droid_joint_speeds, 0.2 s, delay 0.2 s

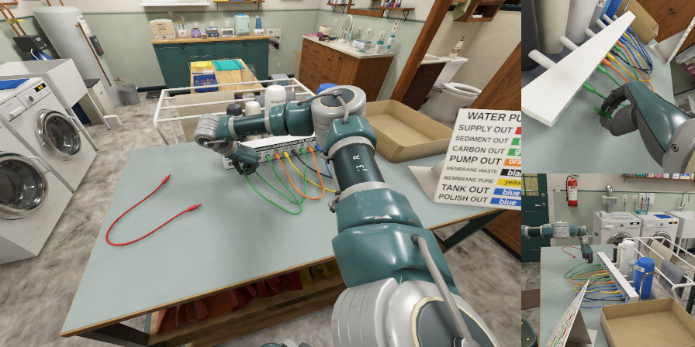R joints 102 43 -116 86 -102 101 -33, 569 -307 907, 7 2 -100, -27 -96 -4, 9, tips 15 34 123, 24 58 124, 6 57 124, -10 43 56, -22 42 51. Torso joints 648. Base. Head -36 43. Camera 121 -53 1375, 59 -43 -68, -59 -81 0

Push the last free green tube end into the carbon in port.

[-0.02, -0.02, 0.00, -0.06, 0.00, -0.02, -0.03, 1.00, 0.000, 0.000, 0.000, 0.000, 0.000, 0.000, 0.000, 0.000, 0.000, 0.000, 0.000, 0.000, 0.000, 0.000, 0.000, 0.000, 0.000, 0.000, 0.00, 0.00, 0.00]
